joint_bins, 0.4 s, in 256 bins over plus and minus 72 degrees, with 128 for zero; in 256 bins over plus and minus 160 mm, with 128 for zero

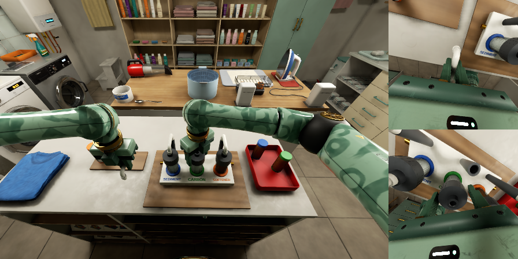R joints 80 13 -89 90 110 -107 -108, 437 -9 131, 0 0 -100, 64 -77 0, 69. L joints 92 56 -102 123 110 -95 96, 382 233 155, 2 0 -100, -1 -100 0, 11. Torso joints 410. Base. Head 0 45. Camera 124 1 590, 71 0 -71, 1 -100 0

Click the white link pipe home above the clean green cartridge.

121 127 137 128 126 118 53 159 146 130 131 131 152 115 133 0 128 128 128 128 128 128
